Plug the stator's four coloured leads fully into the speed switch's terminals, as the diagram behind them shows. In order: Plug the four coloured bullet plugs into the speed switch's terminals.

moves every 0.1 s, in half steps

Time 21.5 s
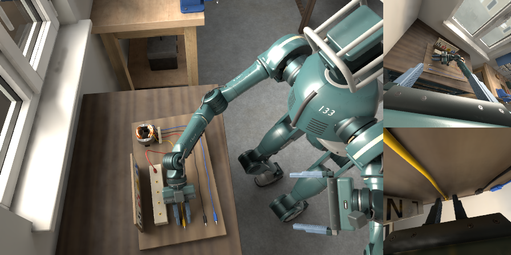C557 R480757316512557419599500515026e512730425 L552675307416548523500457590110e618719278

hold
hold
R500504500502500499474
hold
hold
hold
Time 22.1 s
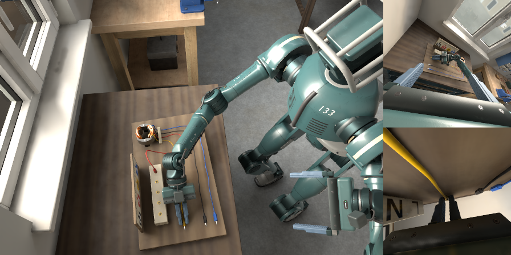C557 R480757316512557419599500515010e512730425 L552675307416548523500457590110e618719278

R501504502
hold
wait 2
R498492501499498511500
R495478504498498525500
R492462509498496544500e486496530
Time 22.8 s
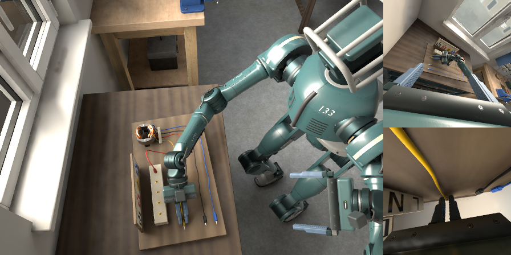C557 R480755316508557419598509516010e511730427 L552675307416548523500456590110e618719278

R489458515501494560500
R485458523507492570500
R483458533513490573500
R480462541523490573500
R478468545530490569500
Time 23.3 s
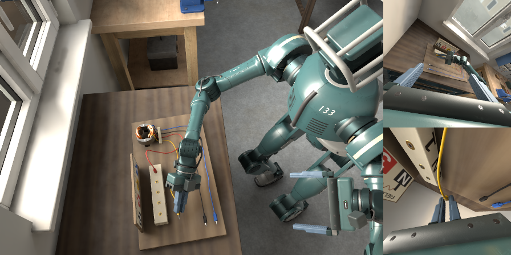C557 R476745322480560422577559525010e505723438 L552675307416548523500456590110e618719279

R475474551539488567500
R474480556546486563500
R473484557551484556500
R471488559556484550500
R470494557562482542500
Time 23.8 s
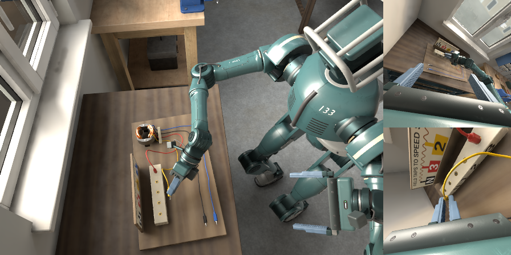C557 R469739338449567446525572565010e501710442 L552675307416548523500456590110e618719279

R469498556567480535500
R468504549569476525500
R468510543570474517500
R470514533563476509500
R474514522554478501500
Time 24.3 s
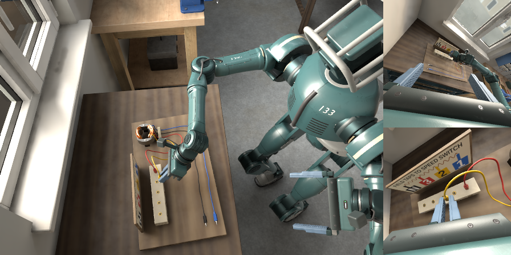C557 R461740350440577477496527596010e501698437 L552675307416548523500457590110e618719279

R481512511540482497500
R485510505526486496500
R490508503
R493504501503498500500
hold
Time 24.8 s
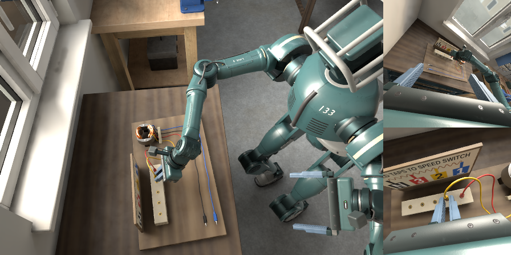C557 R456742353443582491485500599010e503696431 L552675307416548523500457590110e618719278

R500502497
hold
hold
hold
R499508498
R499516498
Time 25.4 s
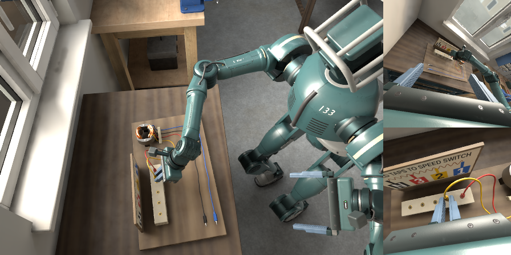C557 R456743352443582491484500599010e503697431 L552675307416548523500457590110e618719279

R499516498
R500510500
R500506500
R500506500
R500508500
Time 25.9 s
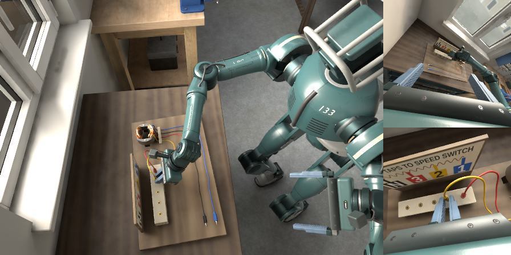C557 R456746352443582491485500599010e503698431 L552675307416548523500456590110e618719279

R503510500
R503508500
hold
hold
R502514499
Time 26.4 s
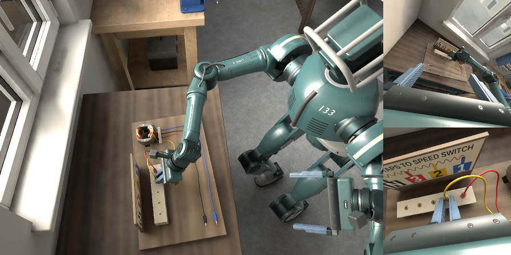C557 R456747352443581491485500599010e503698431 L552675307416548523500457590110e618719279

R502522499
R502526499
R502530499
R502534499
R502538499
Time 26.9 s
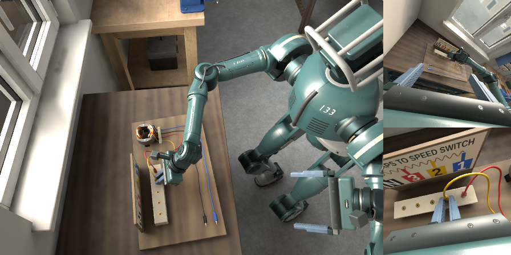C557 R456749352441580490485501599010e503700431 L552675307415548523500457590110e618719279

R502540499
R502538499
R502520499
R502504499
R502498499
